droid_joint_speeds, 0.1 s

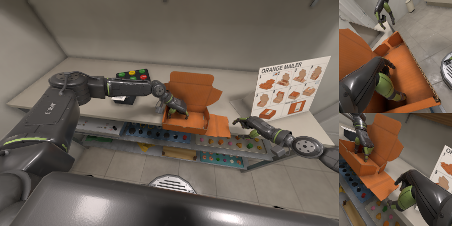R joints 39 90 -72 120 111 -4 -25, 399 -283 918, 22 36 -91, 85 39 36, 33, tips 16 12 124, 15 78 125, 6 44 74, -10 40 67, -21 39 60. L joints 82 29 -104 90 105 -39 -36, 457 9 876, 0 -1 -100, -7 100 -1, 57, tips 15 4 124, 15 -92 126, 6 -44 73, -10 -41 65, -22 -39 59. Torso joints 448. Base. Head 8 54. Camera 91 9 1409, 59 8 -80, 14 -99 0

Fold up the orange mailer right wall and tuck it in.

[-0.12, 0.09, -0.23, 0.09, -1.04, 0.66, 1.28, 0.80, 0.000, 0.031, 0.000, 0.000, 0.000, 0.000, 0.000, 0.000, 0.000, 0.000, 0.000, 0.000, 0.000, 0.000, 0.000, 0.00, 0.00, 0.00, 0.00, 0.00, 0.00, 0.00, 0.45, 0.000, 0.000, 0.000, 0.000, 0.000, 0.000, 0.000, 0.000, 0.000, 0.000, 0.000, 0.000, 0.000, 0.000, 0.000, 0.000, 0.000, 0.000, 0.00, 0.00, 0.00]
